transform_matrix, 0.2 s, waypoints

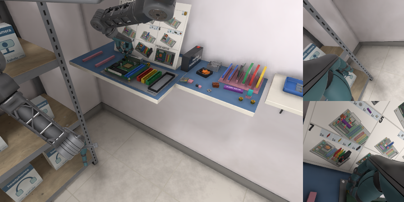R 525 18 916, -1 0 -100, 65 -76 -1, 0, tips 16 48 120, 25 51 123, 4 59 125, -10 42 57. L 74 113 632, -1 0 -100, -88 -48 1, 96, tips 15 12 123, 21 -106 124, 4 -106 125, -13 -107 122. Camera -371 -267 1364, 76 11 -64, 15 -99 0
right matrix: 0.757 0.653 -0.008 0.525 0.653 -0.757 0.001 0.018 -0.006 -0.006 -1.000 0.916; gripper: 0.000; thumb: 0.016 0.048 0.120; index: 0.025 0.051 0.123; middle: 0.004 0.059 0.125; ring: -0.010 0.042 0.057
left matrix: 0.479 -0.878 -0.009 0.074 -0.878 -0.479 0.002 0.113 -0.006 0.007 -1.000 0.632; gripper: 0.096; thumb: 0.015 0.012 0.123; index: 0.021 -0.106 0.124; middle: 0.004 -0.106 0.125; ring: -0.013 -0.107 0.122

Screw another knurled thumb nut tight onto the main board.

right matrix: 0.716 0.698 0.000 0.529 0.698 -0.716 0.004 0.013 0.002 -0.003 -1.000 0.912; thumb: 0.015 0.043 0.122; index: 0.023 0.056 0.124; middle: 0.005 0.057 0.124; ring: -0.010 0.041 0.062
left matrix: 0.479 -0.878 -0.008 0.075 -0.878 -0.479 0.002 0.111 -0.005 0.007 -1.000 0.632
